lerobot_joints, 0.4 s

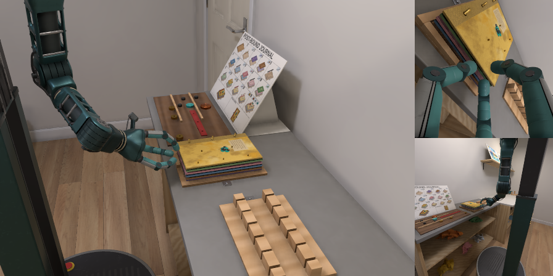R joints 66 -24 102 48 -101 -29, 331 -60 77, 91 5 -42, 25 -86 44, 24, tips 0 -21 153, 17 10 153, -18 10 152. Torso joints 785. Base. Camera 212 -948 630, 21 84 -49, 97 -25 0
{"j1.pos": 66.1, "j2.pos": -23.6, "j3.pos": 101.6, "j4.pos": 48.0, "j5.pos": -100.9, "j6.pos": -29.3, "grip.pos": 16, "thumb_x.pos": 0.0, "thumb_y.pos": -20.6, "thumb_z.pos": 152.7, "index_x.pos": 17.4, "index_y.pos": 10.1, "index_z.pos": 152.6, "middle_x.pos": -17.6, "middle_y.pos": 10.1, "middle_z.pos": 152.2, "t1.pos": 785.4, "forward.pos": 0.0, "left.pos": 0.0, "turn_left.pos": 0.0}

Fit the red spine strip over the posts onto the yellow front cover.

{"j1.pos": 36.0, "j2.pos": -16.7, "j3.pos": 116.6, "j4.pos": 47.0, "j5.pos": -105.7, "j6.pos": 18.9, "grip.pos": 29, "thumb_x.pos": 0.0, "thumb_y.pos": -29.3, "thumb_z.pos": 152.4, "index_x.pos": 25.6, "index_y.pos": 15.0, "index_z.pos": 152.4, "middle_x.pos": -25.7, "middle_y.pos": 15.1, "middle_z.pos": 152.0, "t1.pos": 785.3, "forward.pos": 0.0, "left.pos": 0.0, "turn_left.pos": 0.0}
